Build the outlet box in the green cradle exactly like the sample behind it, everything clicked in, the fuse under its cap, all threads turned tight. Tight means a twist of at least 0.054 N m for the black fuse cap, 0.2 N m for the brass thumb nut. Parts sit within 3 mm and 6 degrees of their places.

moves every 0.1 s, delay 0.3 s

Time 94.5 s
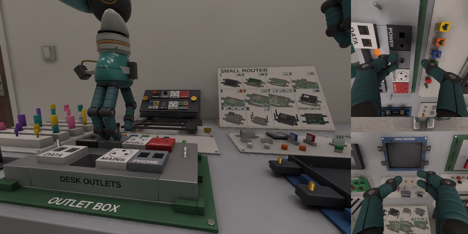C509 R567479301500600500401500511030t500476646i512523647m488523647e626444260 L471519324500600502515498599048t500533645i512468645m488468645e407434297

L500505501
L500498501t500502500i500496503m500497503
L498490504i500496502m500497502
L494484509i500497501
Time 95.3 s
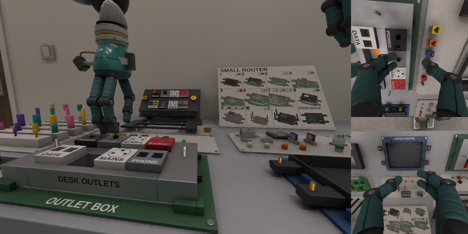C509 R567479301500600500401500511030t500476646i512523647m488523647e625444260 L468514329500600503515497599054t500535645i512464648m488465648e404434295

L473501545499501500500
L474501545499501501500
L475502544499501501500
L476503540499501500500
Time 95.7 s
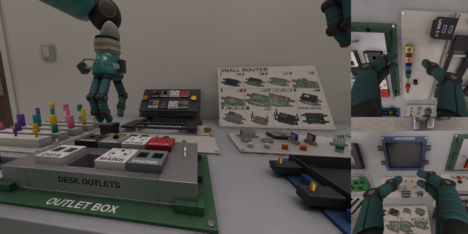C509 R567479301500600500401500511030t500476646i512523647m488523647e625444260 L456514349501600500517500599052t500535645i512466647m488466647e405439297

L483510527500501500500
L492516513
L498512505
hold
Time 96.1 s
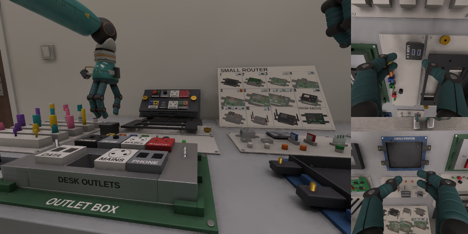C509 R567479301500600500401500511030t500476646i512523647m488523647e625444260 L447515364500600498518502598052t500535645i512466647m488466647e409443301

L500500500
hold
hold
hold
L500507500
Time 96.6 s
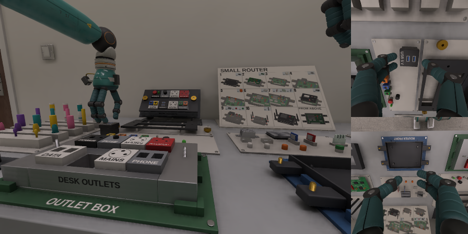C509 R567479301500600500401500511030t500476646i512523647m488523647e626444260 L446519366500600498518502598052t500535645i512466647m488466647e410446303

L500512500
L500512499
L500508500
L499504500
hold
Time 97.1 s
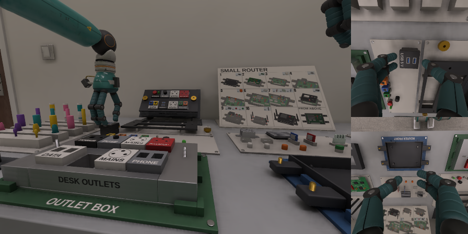C509 R567479301500600500401500511030t500476646i512523647m488523647e625444260 L446522366500600498518502598052t500535645i512466647m488466647e410447303

L500500500t500496500i500504500m500505499
Li500505500
Lt500496501i500505500m500505500
Lt500496500i500505500m500505500
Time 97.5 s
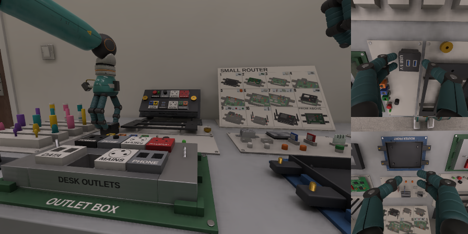C509 R567479301500600500401500511030t500476646i512523647m488523647e625444260 L445524366500600498518502598052t500535645i512466647m488466647e410448304

Lt500499500i500501500m500500501
Lt500494499i500504499m500504499
Lt500487497i500509498m500509498
Lt500482495i500513497m500513497
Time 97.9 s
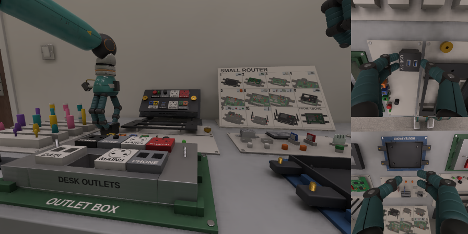C509 R567479301500600500401500511030t500476646i512523647m488523647e625444260 L446524366500600498518502598042t500530645i512471646m488471647e410448304

L500498500t500484495i500513497m500513497
L500487500t500483495i500515496m500515496
L500475498t500483495e500487496
L504468487e495479490
L509468474
L513479461500499500500
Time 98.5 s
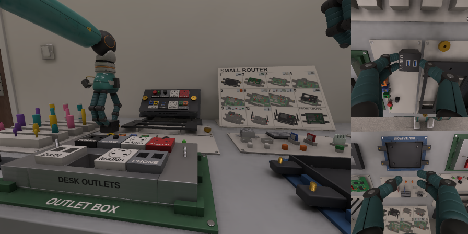C509 R567479301500600500401500511030t500476646i512523647m488523647e626444260 L446520366500600498518501598040t500529645i512472646m488472646e410447303

L516494453
L518500449499499500500
L518500450
L518500449499499500500
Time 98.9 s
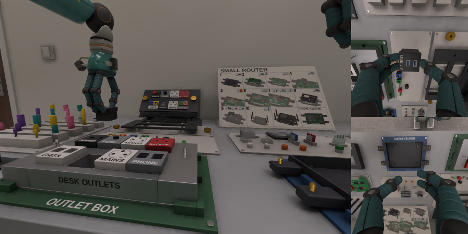C509 R567480301500600500401500511030t500476646i512523647m488523647e626444260 L451510350500600499518501598040t500529645i512472646m488472646e402438295

L518500449e493490489
L517500450e496489490
L517500449499499500500
L517501450
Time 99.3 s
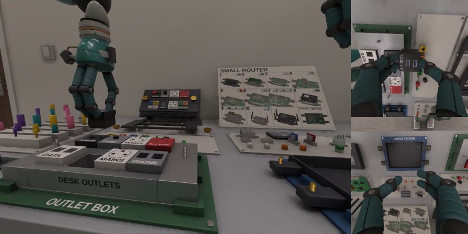C509 R567479301500600500401500511030t500476646i512523647m488523647e626444260 L459510327500600499516501599040t500529645i512472646m488472646e398434290

L516502453
L511508468
L506514484
L502511495
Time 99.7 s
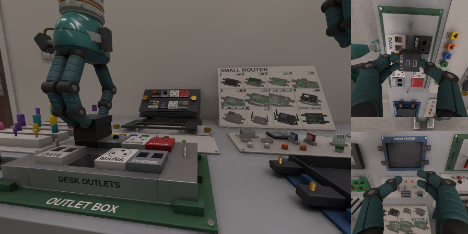C509 R567479301500600500401500511030t500476646i512523647m488523647e626444260 L466510308499600499515501599040t500529645i512472646m488472646e397431288

hold
L500501500
hold
hold
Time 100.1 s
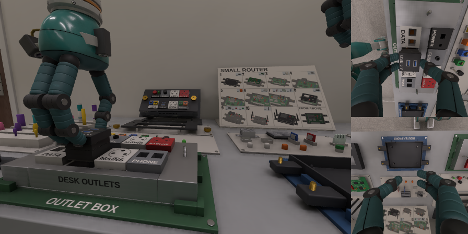C509 R567479301500600500401500511030t500476646i512523647m488523647e626444260 L468514301499600498515502599040t500529645i512472646m488472646e399431289

hold
L500504500500499499500
L499508500499499498500e499501500
L499511500
L500511500
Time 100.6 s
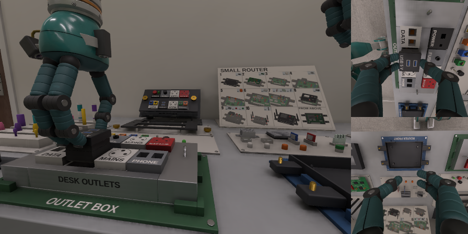C509 R567479301500600500401500511030t500476646i512523647m488523647e625444260 L468514301500600498515502599040t500529645i512472646m488472646e399431289

L500512500
L500510500t500487497i500511498m500511498
L500506500t500496499i500504499m500504499
L500502500t500501500i500499500m500499500
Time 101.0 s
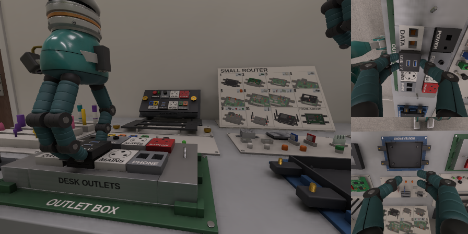C509 R567480301500600500401500511030t500476646i512523647m488523647e626444260 L468520301501600497515503599040t500529645i512472646m488472646e399433290

Lt500502500i500498500m500498500
L500500500t500503500i500497500m500497500
Li500497500m500497500
hold
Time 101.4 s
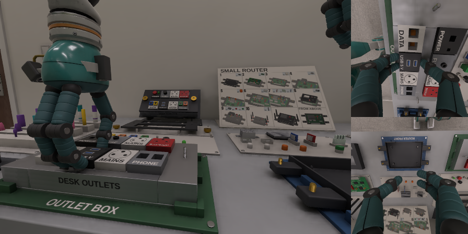C509 R567480301500600500401500511030t500476646i512523647m488523647e626444260 L468522301501600497514503599043t500531645i512471646m488471647e400434291

Lt500501500m500498500
L500499500501500500500t500501500i500499500
L501492501503500500500
L501486502505500500500
L502488509504500500500
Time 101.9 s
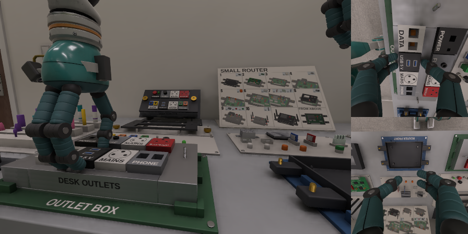C509 R567480301500600500401500511030t500476646i512523647m488523647e626444260 L468522301501600497514502599048t500533645i512468646m488468647e399434291

L502494515
L502501513
L501507506
L500513502
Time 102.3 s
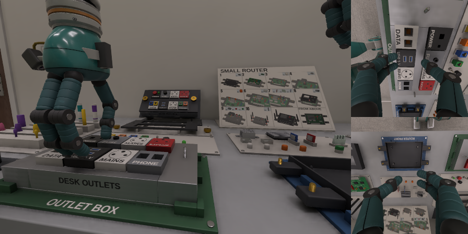C509 R567480301500600500401500511030t500476646i512523647m488523647e626444260 L469517305501600503514497599049t500534645i512468646m488467647e399432290

L500515500
L500515501i500499501
Lm500498502
Li500497503
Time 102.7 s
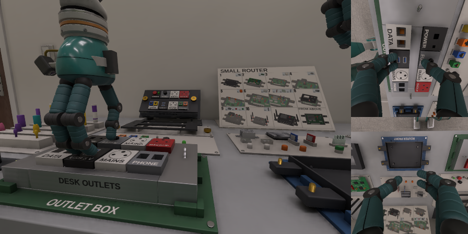C509 R567480301500600500401500511030t500476646i512523647m488523647e626444260 L469520307501600502515498599048t500534645i512469645m488468645e400434292

hold
L500512501m500497503
L500505501t500502501i500497504e501498499
L500497502t500497501i500501503m500501503e500495496
L503489505t500488500i500510501m500510501
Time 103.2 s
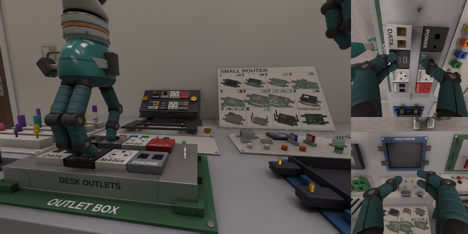C509 R567480301500600500401500511030t500476646i512523647m488523647e626444260 L469520307501600501515499599048t500533645i512468645m488468645e401434292

L507484512500499499500i500513499m500513499
L516488526496499497500t500487500i500515499m500514499
L524496540493499496500t500497499i500503499m500503499
L528500547492500496500t500492497i500506498m500506498
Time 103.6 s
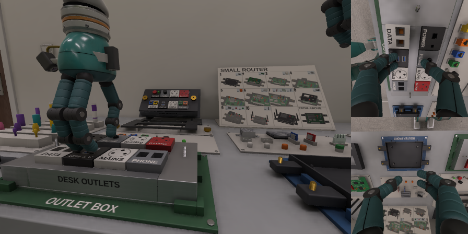C509 R567479301500600500401500511030t500476646i512523647m488523647e626444260 L470516308501600502514498599038t500527646i512472648m488472648e401431291

L529501548492500496500t500495500i500505500m500505500e534513524
L527505545492499496500t500497501i500504501m500504501e536516523
L525510540493499496500t500499502i500503501m500503501e535520521
L515518526496499498500t500496499i500504499m500504499
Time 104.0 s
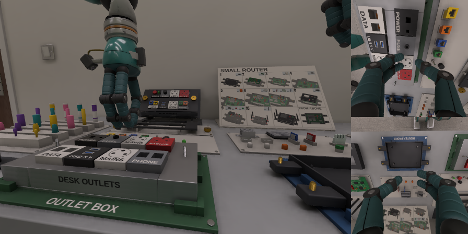C509 R567479301500600500401500511030t500476646i512523647m488523647e625443260 L480514326506599490514509599019t500518644i512482646m488481646e414436301

L507521512499500499500t500499500i500501500m500502500
L501514504
L500505501
hold
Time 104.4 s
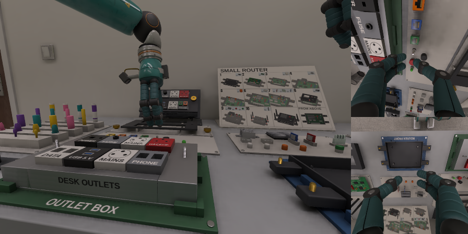C509 R567480301500600500401500511030t500476646i512523647m488523647e625444260 L489520340510598481513517598011t500514645i512487646m488486646e425444308

L500500500
hold
hold
L501505499500499500500
L501511498
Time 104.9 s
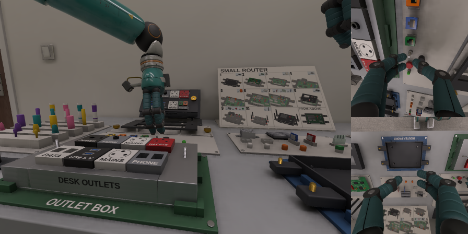C509 R567480301500600500401500511030t500476646i512523647m488523647e625444260 L489522340511598482514517598012t500515645i512486647m488486647e425445308

L501511497
L501508498
L500504500500500499500
hold
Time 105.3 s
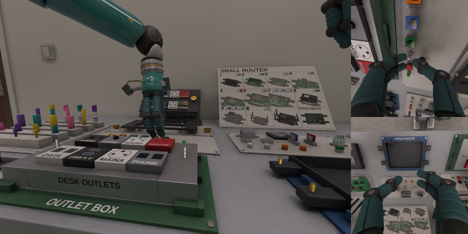C509 R567480301500600500401500511030t500476646i512523647m488523647e626444260 L490526339511598482513517598012t500515645i512486647m488486647e425446308

L500500500
Lt500496500i500505500m500505500
Lt500495500m500506500
Lt500495500i500506500m500506500
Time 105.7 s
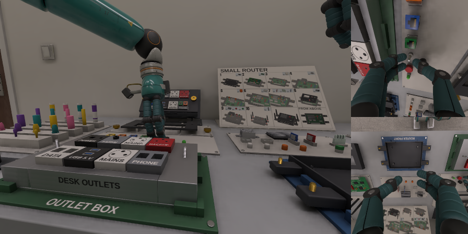C509 R567480301500600500401500511030t500476646i512523647m488523647e626444260 L490527339512598482513517598012t500515645i512486647m488486647e425447309

Lt500495500i500506500m500506500
L500498500t500495500i500506500m500505500
L500490500t500498499i500502499m500502499
L499480499t500495497i500504497m500503498
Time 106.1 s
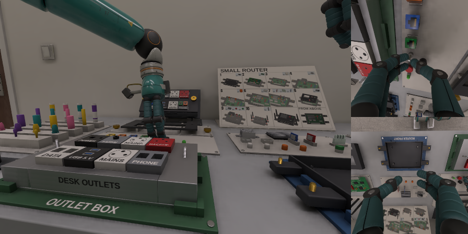C509 R567480301500600500401500511030t500476646i512523647m488523647e626444260 L490527339512598482513517598000t500509646i512492647m488492647e425447309

L494470494499499501500
L488465487t500495498i500506498m500503499
L481472479498500502500m500503499
L474484472498500503500e474485484
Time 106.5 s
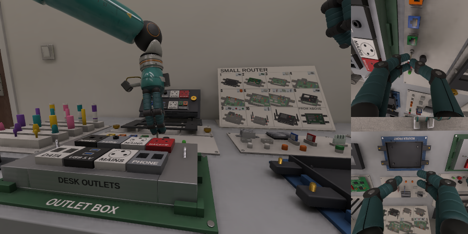C509 R567480301500600500401500511030t500476646i512523647m488523647e625444260 L489518338511598481512517598000t500507645i512493647m488496646e423443307

L471493469497499503500e472488483
L472499469497499502500
L480503477498499502500
L487507487t500497499i500505498m500501500
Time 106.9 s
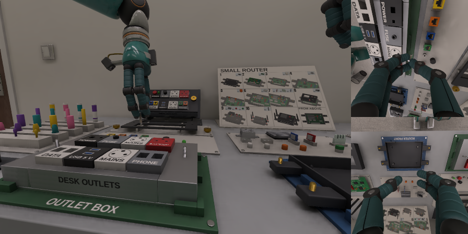C509 R567479301500600500401500511030t500476646i512523647m488523647e626444260 L478510327508597479511520597000t500507645i512493647m488497645e412436300

L495506495t500498499i500504498
hold
L500501500
hold
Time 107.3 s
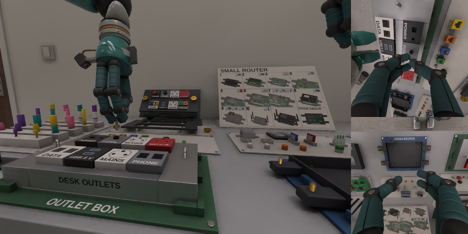C509 R567480301500600500401500511030t500476646i512523647m488523647e626444260 L472512320507597478510522597000t500507645i512493647m488497646e405437297

hold
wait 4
L500501499500500499500
L500502499500500498500
L499502499
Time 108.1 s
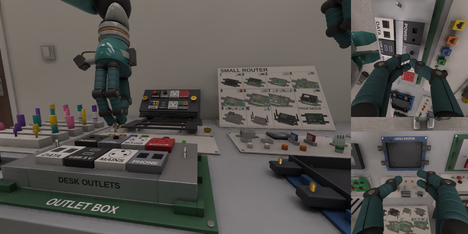C509 R567480301500600500401500511030t500476646i512523647m488523647e626444260 L472512320507597477510522597000t500508645i512493647m488497646e406437297

L500502500
L500502500
L500502500
hold
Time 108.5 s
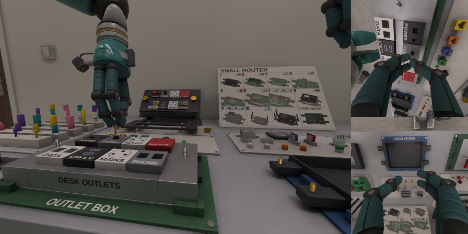C509 R567480301500600500401500511030t500476646i512523647m488523647e626444260 L472513319508597477510522597000t500508645i512493647m488497646e405437296

hold
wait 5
L500501500501500499500
hold
L500502500500500500500
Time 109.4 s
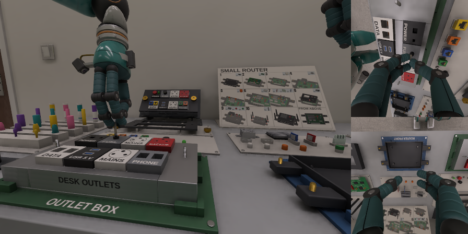C509 R567480301500600500401500511030t500476646i512523647m488523647e626444260 L472514319508597477510522597000t500508645i512493647m488497646e405438296

L500504500
hold
hold
hold
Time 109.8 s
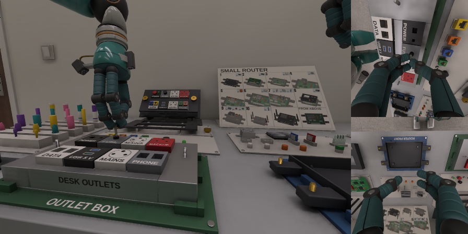C509 R567480301500600500401500511030t500476646i512523647m488523647e626444260 L472515320509597478510521597000t500508645i512493647m488497646e404438297

L500505500
L500510500i500503499m500500499
L500508499t500499500i500501500m500500499
Lt500501500i500499500m500499500
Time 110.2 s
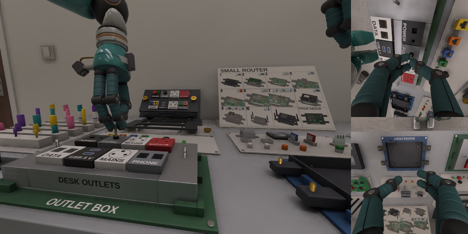C509 R567480301500600500401500511030t500476646i512523647m488523647e626444260 L472515320509597478510521597000t500508645i512493647m488497646e404438297

L500500500t500502500i500498500m500498501
Lt500504500i500497500m500496501
Lt500505500i500496500m500495501
Lt500503500m500494500
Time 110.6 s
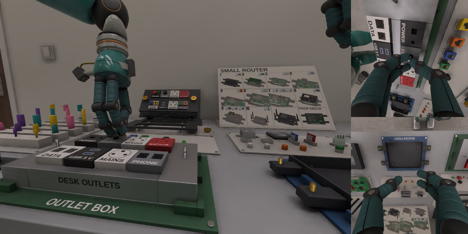C509 R567480301500600500401500511030t500476646i512523647m488523647e626444260 L472518319509597478510521597000t500509645i512492647m488496645e404439297

Lm500495500
Lm500496500
Li500499499
L501498501t500504500i500496499m500495500
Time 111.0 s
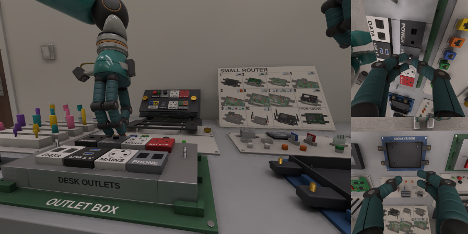C509 R567480301500600500401500511030t500476646i512523647m488523647e626444260 L472518319509597478510521597007t500513645i512488647m488490646e404439297

L502491503500495501500t500507500i500493499m500492500
L506485507500488502500i500494500
L513489516501473504500e513489502
L520496526502457506500e522488506
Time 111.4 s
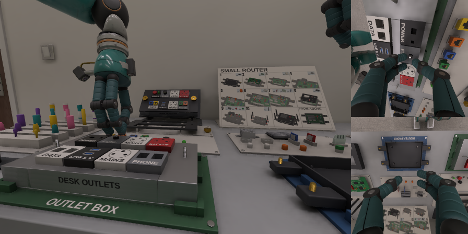C509 R567480301500600500401500511030t500476646i512523647m488523647e626444260 L472516320509597478507521597014t500516645i512485646m488485646e405438297

L524500530503450507500e528489508
L524500530503449507500e532489508
L523500530502449507500e535489507
L523502530502450506500e539491507
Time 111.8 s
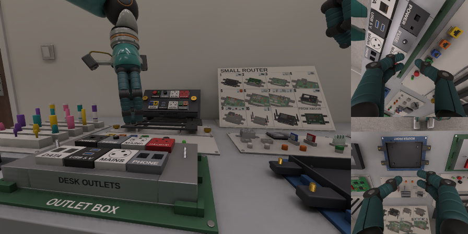C509 R567480301500600500401500511030t500476646i512523647m488523647e626444260 L480513330511599487452517586022t500520645i512481646m488481646e414434299

L522513526503454506500
L518523521502463505500
L510526513501478503500
L503524505501491501500
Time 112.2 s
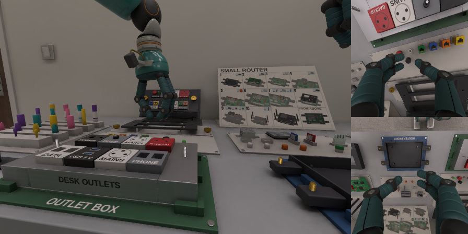C509 R567479301500600500401500511030t500476646i512523647m488523647e625444260 L490515343506600497405507530022t500520645i512481646m488481646e431430303

L500514501
hold
L500500500
hold
